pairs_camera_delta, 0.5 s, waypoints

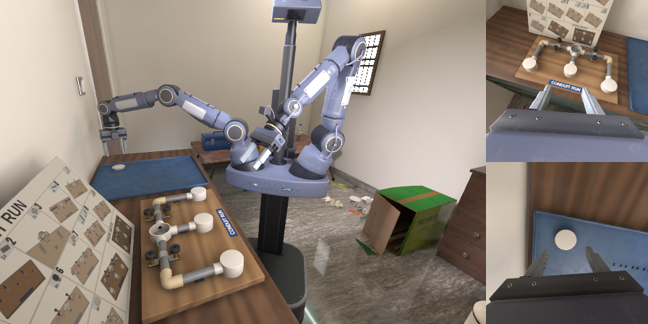R -644 -49 1114, -4 93 36, 77 -21 60, 73. L 21 -1 708, -61 79 -11, -57 -33 76, 60. Base. Camera 478, 4 -93 -36

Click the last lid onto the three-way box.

R: position x=-7 y=+64 z=+24 rotation rx=+0.1 ry=+0.1 rz=+0.5 | L: position x=+0 y=+0 z=+0 rotation rx=+0.0 ry=+0.1 rz=+0.0 | base forward=+0 left=+0 turn_left=+0.0
